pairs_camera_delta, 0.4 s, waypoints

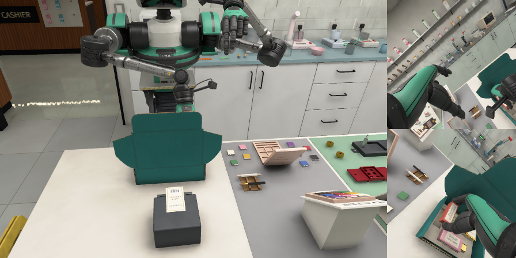R -5 46 890, -1 81 59, 18 58 -79, 65, tips 20 27 126, 22 109 123, 3 105 126, -10 40 66, -22 39 60. L 104 -245 781, -3 99 13, 6 -13 99, 96, tips 15 12 123, 23 -106 124, 6 -106 125, -10 -40 66, -21 -39 60. Base. Camera 1485, 0 -84 -54

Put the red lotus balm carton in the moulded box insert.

R: position x=-2 y=+17 z=+16 rotation rx=+0.5 ry=-0.3 rz=+0.5 grip=-15 thumb thumb_x=-1 thumb_y=+18 thumb_z=-4 index index_x=+1 index_y=-1 index_z=+0 middle middle_x=+1 middle_y=-12 middle_z=+1 little little_x=+0 little_y=+0 little_z=+0 | L: position x=+0 y=+0 z=+0 | base forward=+0 left=+0 turn_left=+0.0
